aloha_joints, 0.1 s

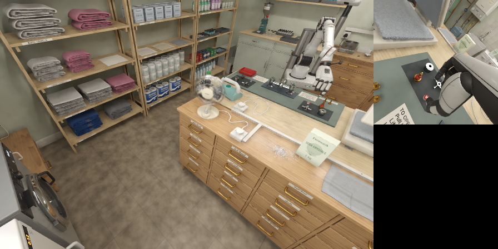R joints -2 8 104 1 35 -24, 674 66 987, 0 0 -100, 98 18 0, 41, tips 22 23 172, 22 110 174, 9 62 106, -14 57 94, -30 56 85. Torso joints 436. Base. Camera 2167 -426 1662, -69 -29 -66, -40 91 2
[-0.040, 0.148, 1.820, 0.016, 0.618, -0.420, 0.30, 0.022, 0.023, 0.172, 0.022, 0.110, 0.174, 0.009, 0.062, 0.106, -0.014, 0.057, 0.094, -0.030, 0.056, 0.085, 0.436, 0.000, 0.000, 0.000]

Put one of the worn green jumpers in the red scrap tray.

[-0.017, 0.091, 1.878, -0.091, 0.607, -0.261, 0.23, 0.022, 0.028, 0.161, 0.024, 0.099, 0.157, 0.009, 0.061, 0.106, -0.014, 0.057, 0.094, -0.031, 0.056, 0.084, 0.436, 0.000, 0.000, 0.000]
